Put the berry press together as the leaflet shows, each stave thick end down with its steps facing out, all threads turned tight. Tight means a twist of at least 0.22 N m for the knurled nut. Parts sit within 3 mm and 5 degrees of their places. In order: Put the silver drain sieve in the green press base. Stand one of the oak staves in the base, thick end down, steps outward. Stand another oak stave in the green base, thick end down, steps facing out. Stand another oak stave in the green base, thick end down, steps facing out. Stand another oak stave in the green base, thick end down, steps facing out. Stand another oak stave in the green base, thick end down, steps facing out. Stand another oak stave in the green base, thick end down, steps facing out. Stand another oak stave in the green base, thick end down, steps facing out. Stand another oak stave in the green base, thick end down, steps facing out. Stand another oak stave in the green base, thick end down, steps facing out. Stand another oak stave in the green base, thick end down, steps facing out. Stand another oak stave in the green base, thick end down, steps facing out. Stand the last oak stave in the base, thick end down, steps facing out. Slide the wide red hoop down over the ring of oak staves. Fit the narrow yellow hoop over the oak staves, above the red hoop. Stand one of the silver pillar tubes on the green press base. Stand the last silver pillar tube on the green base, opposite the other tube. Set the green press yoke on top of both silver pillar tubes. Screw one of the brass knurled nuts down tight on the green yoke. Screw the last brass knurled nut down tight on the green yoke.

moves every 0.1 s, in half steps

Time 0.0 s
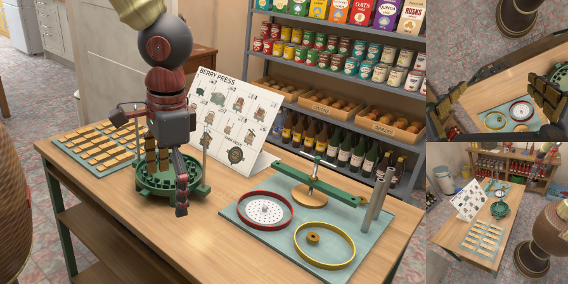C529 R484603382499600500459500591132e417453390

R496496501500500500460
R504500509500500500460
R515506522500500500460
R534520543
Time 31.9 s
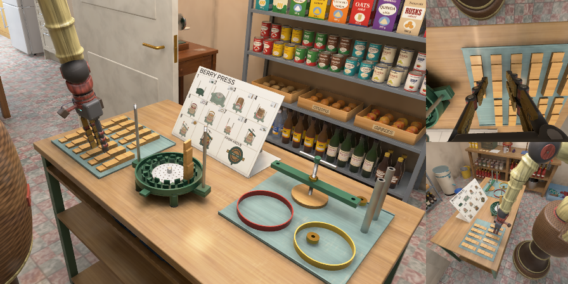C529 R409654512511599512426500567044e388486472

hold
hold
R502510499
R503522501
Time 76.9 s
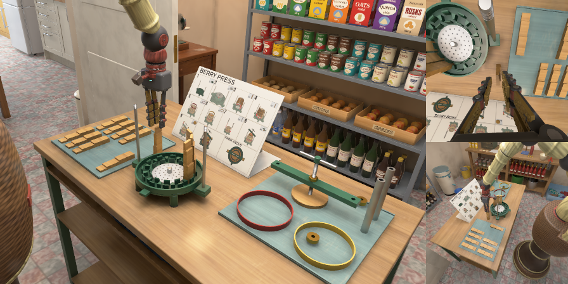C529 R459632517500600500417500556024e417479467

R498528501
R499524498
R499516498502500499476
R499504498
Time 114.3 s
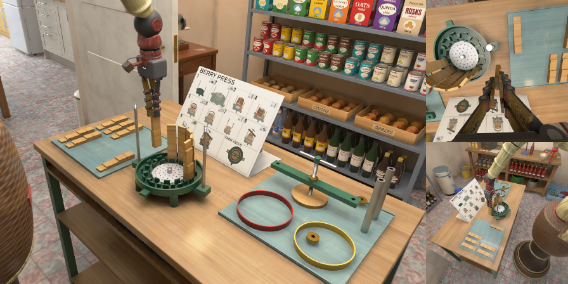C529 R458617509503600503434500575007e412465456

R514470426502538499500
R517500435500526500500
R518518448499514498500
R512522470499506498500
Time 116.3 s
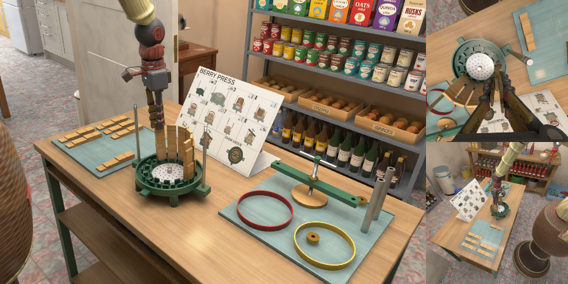C529 R464622494505600503452500588007e416465451

hold
hold
R499496498
hold
hold
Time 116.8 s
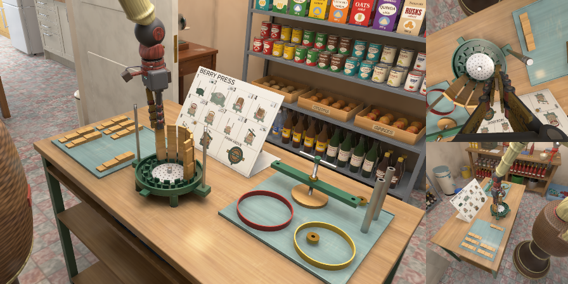C529 R464622494505600503452500588007e416465451

R496496495
R493496494
R493496494
R497498497
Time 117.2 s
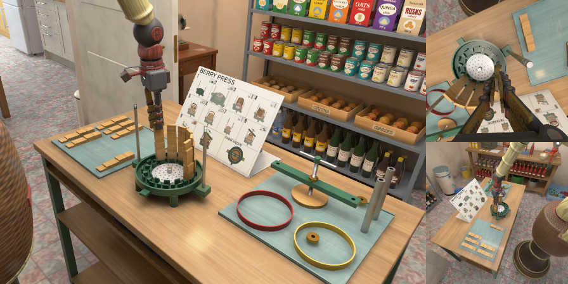C529 R463622493505600503452500588007e416465450

R499502498
R499506498
hold
hold
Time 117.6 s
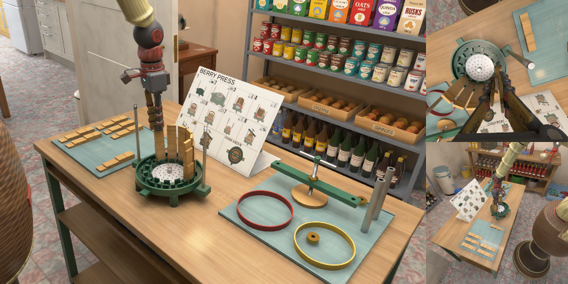C529 R463623493505600503452500588007e416466451

R499496496
hold
hold
R501498497499500503500
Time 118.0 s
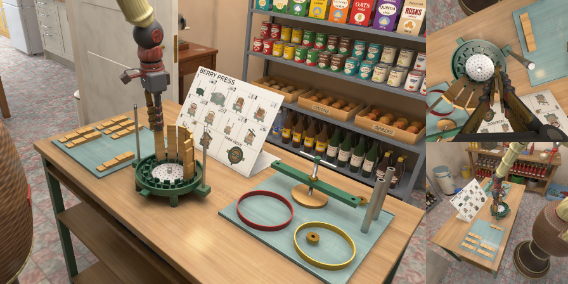C529 R463623493505600503452500588007e416465451

R502500499497500503500
R504504500498500505500
R504506500498500505500
R504506500498500505500
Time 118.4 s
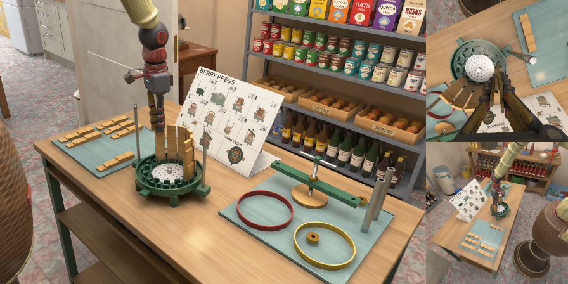C529 R464624494501600501452500588007e419468452

R502502499499502503512
hold
R499496498
hold
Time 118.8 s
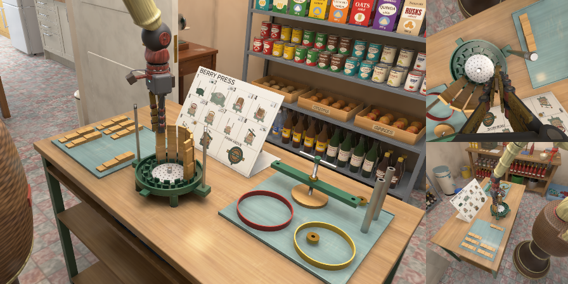C529 R465625494500600500452500588008e419469453

hold
hold
hold
R499484496
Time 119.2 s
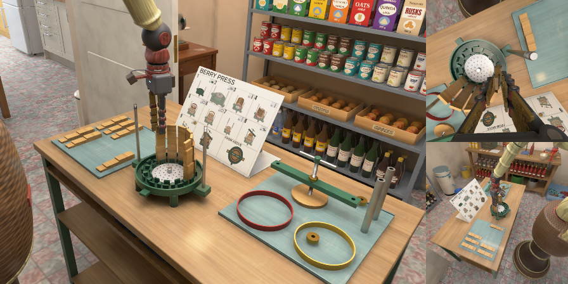C529 R465625494500600500452500588019e419469453

R499470496500500500525
R497454499
R493448503
R481456518500498500500
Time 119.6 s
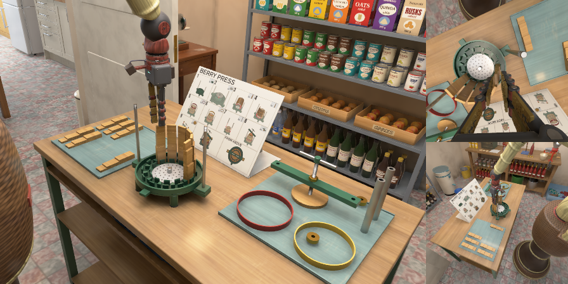C529 R464617495500600500452500588019e416464450

R469476536
R451500562501494497500
R438520582502488495500
R429536592504486494500
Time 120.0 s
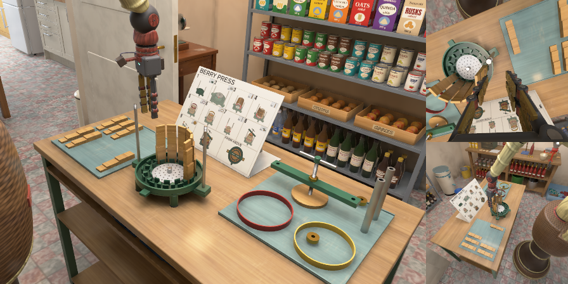C529 R454617508502600501448501585044e409464457

R430544594506486493500
R431552592508484493500
R432554589508482493500
R434558588509482494500
